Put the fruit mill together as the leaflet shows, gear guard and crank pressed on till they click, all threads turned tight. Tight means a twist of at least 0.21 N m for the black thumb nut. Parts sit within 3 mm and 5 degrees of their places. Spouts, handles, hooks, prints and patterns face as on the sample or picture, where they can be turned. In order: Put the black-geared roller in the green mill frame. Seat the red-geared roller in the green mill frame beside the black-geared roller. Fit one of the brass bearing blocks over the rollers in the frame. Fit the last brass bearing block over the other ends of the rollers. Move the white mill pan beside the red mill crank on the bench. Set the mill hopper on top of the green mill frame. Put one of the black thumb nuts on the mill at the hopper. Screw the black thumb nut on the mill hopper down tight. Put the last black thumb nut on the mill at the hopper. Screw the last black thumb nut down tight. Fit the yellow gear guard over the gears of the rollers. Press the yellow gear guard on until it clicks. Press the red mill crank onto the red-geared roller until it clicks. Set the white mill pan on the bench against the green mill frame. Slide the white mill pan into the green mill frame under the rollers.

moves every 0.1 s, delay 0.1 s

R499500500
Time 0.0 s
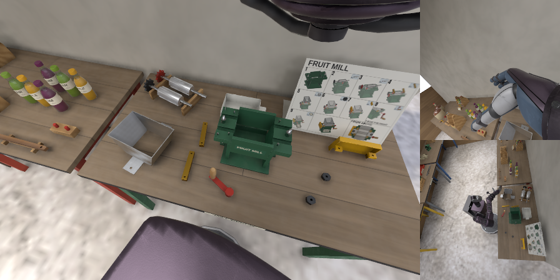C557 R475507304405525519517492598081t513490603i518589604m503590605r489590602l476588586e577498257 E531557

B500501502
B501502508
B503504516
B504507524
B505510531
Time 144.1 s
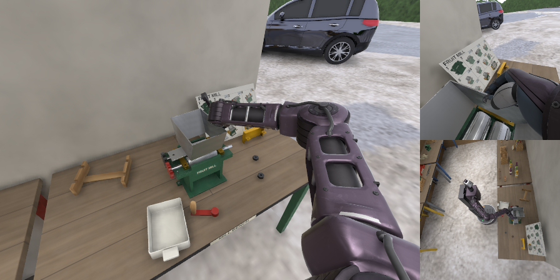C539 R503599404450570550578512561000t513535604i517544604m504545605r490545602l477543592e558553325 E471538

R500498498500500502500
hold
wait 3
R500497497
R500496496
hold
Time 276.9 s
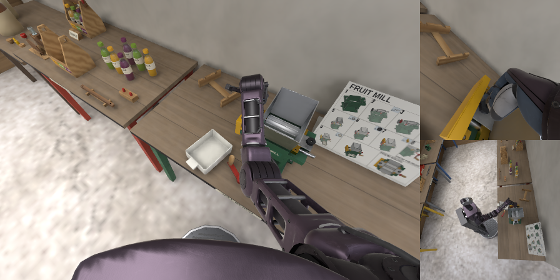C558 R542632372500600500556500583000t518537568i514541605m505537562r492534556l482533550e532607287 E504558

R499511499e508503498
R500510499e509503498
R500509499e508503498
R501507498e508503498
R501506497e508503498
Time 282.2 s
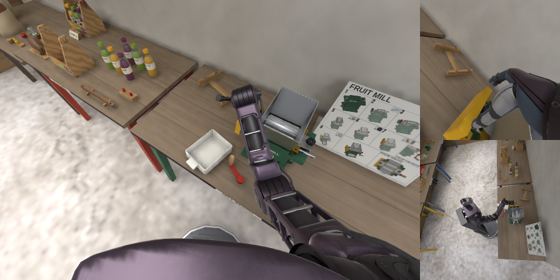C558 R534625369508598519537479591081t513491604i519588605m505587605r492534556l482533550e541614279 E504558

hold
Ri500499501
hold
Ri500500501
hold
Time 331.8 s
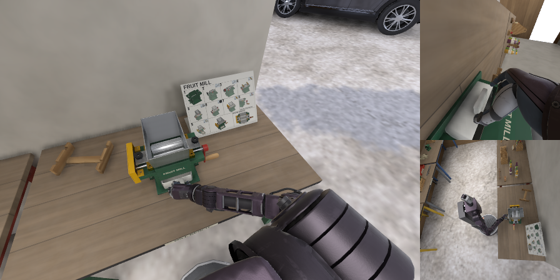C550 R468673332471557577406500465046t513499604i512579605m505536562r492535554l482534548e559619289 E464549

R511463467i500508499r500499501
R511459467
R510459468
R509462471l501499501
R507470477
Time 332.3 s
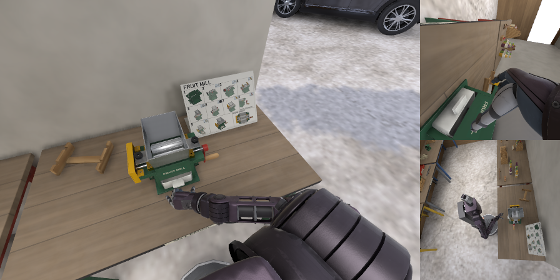C550 R474655316471557577406500465060t513490603i513589604m505536562r492534556l482534549e572613286 E464549

R505478484
R503487491
hold
R499499499
hold
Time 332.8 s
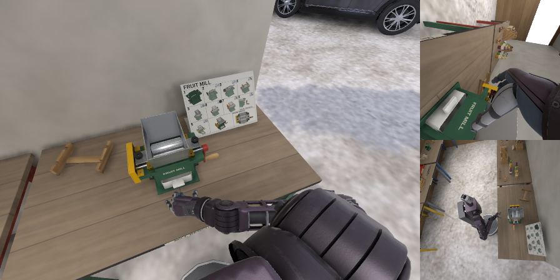C550 R477645309471557577406500465061t513489603i513589604m505536562r492534556l482533550e576610285 E464549

hold
hold
hold
hold
hold
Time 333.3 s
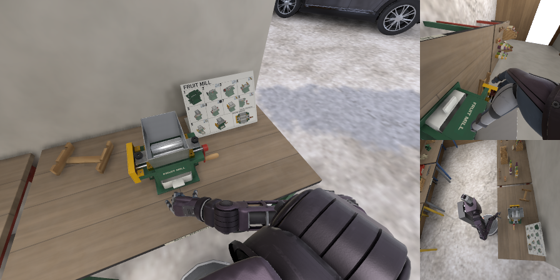C550 R477645309471557577406500465061t513489603i513589604m505536562r492534556l482533550e576610285 E464549

hold
hold
hold
hold
hold
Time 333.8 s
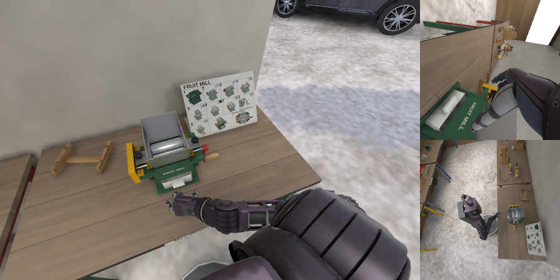C550 R477645309471557577406500465061t513489603i513589604m505536562r492534556l482533550e576610285 E464549

done
